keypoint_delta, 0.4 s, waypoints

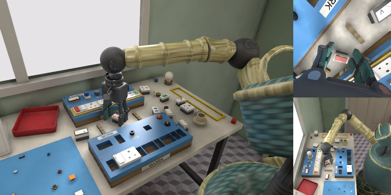R -94 472 624, 0 100 0, -88 0 47, 57. Camera 509, 3 52 85, 100 -5 0

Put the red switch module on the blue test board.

R500500500477499512522499488
